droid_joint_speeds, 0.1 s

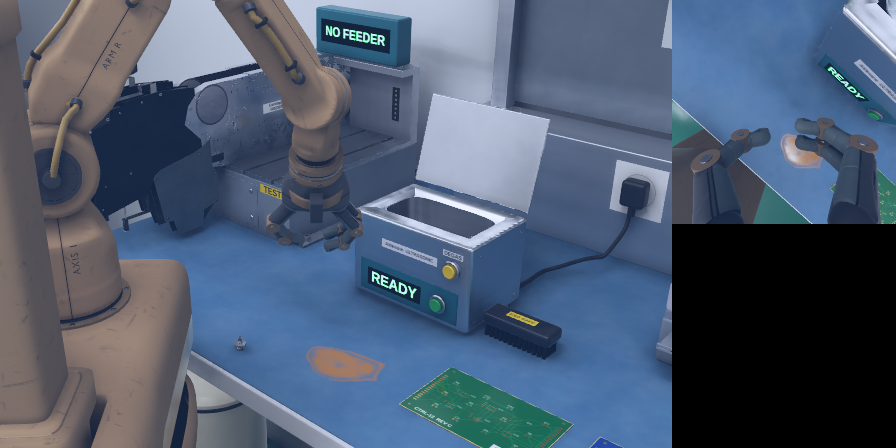R joints 72 25 121 32 40 -28, 231 -250 1003, 40 1 -92, 0 -100 -1, 22, tips 0 -20 107, 10 16 108, -10 17 109. Torso joints 535. Camera -677 -239 1436, 91 -4 -41, -4 -100 0

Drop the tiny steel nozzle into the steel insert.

[0.16, 0.11, 0.42, 0.36, -0.08, -1.23, 0.79, 0.000, 0.000, 0.000, 0.000, 0.000, 0.000, 0.000, 0.000, 0.000, 0.000]
